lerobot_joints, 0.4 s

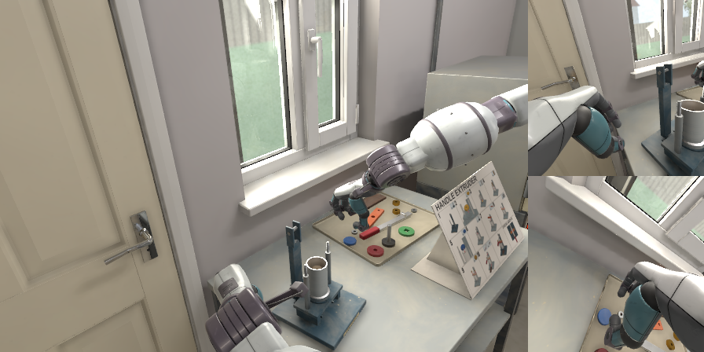R joints 63 70 -65 96 32 -61 83, 678 -569 72, -2 -3 -100, 76 -65 0, 25, tips 24 27 133, 25 90 135, 9 54 92. L joints 67 13 -53 70 63 -37 1, 833 -164 116, 0 -48 -88, -79 54 -30, 20, tips 22 -38 153, 30 -78 154, 6 -78 155. Torso joints 491. Base. Camera 575 329 663, 34 -84 -42, -94 -33 -9
{"right_j1.pos": 62.7, "right_j2.pos": 70.1, "right_j3.pos": -65.3, "right_j4.pos": 95.9, "right_j5.pos": 31.9, "right_j6.pos": -61.3, "right_j7.pos": 82.7, "right_grip.pos": 21, "right_thumb_x.pos": 24.0, "right_thumb_y.pos": 26.9, "right_thumb_z.pos": 133.1, "right_index_x.pos": 24.8, "right_index_y.pos": 90.1, "right_index_z.pos": 135.2, "right_middle_x.pos": 8.9, "right_middle_y.pos": 54.0, "right_middle_z.pos": 92.4, "left_j1.pos": 66.7, "left_j2.pos": 13.1, "left_j3.pos": -53.0, "left_j4.pos": 70.3, "left_j5.pos": 63.0, "left_j6.pos": -37.2, "left_j7.pos": 0.8, "left_grip.pos": 16, "left_thumb_x.pos": 21.5, "left_thumb_y.pos": -37.9, "left_thumb_z.pos": 153.3, "left_index_x.pos": 29.7, "left_index_y.pos": -77.7, "left_index_z.pos": 154.2, "left_middle_x.pos": 5.8, "left_middle_y.pos": -78.1, "left_middle_z.pos": 154.7, "t1.pos": 490.6, "forward.pos": 0.0, "left.pos": 0.0, "turn_left.pos": 0.0}

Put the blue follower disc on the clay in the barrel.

{"right_j1.pos": 60.8, "right_j2.pos": 68.3, "right_j3.pos": -65.6, "right_j4.pos": 93.2, "right_j5.pos": 29.4, "right_j6.pos": -59.4, "right_j7.pos": 83.9, "right_grip.pos": 21, "right_thumb_x.pos": 24.1, "right_thumb_y.pos": 26.8, "right_thumb_z.pos": 133.1, "right_index_x.pos": 24.8, "right_index_y.pos": 90.2, "right_index_z.pos": 135.2, "right_middle_x.pos": 8.9, "right_middle_y.pos": 54.0, "right_middle_z.pos": 92.6, "left_j1.pos": 66.7, "left_j2.pos": 13.1, "left_j3.pos": -53.0, "left_j4.pos": 70.3, "left_j5.pos": 63.1, "left_j6.pos": -37.2, "left_j7.pos": 0.8, "left_grip.pos": 16, "left_thumb_x.pos": 21.6, "left_thumb_y.pos": -37.7, "left_thumb_z.pos": 152.7, "left_index_x.pos": 29.7, "left_index_y.pos": -78.4, "left_index_z.pos": 154.5, "left_middle_x.pos": 5.0, "left_middle_y.pos": -78.5, "left_middle_z.pos": 154.3, "t1.pos": 490.6, "forward.pos": 0.1, "left.pos": -0.1, "turn_left.pos": 0.0}
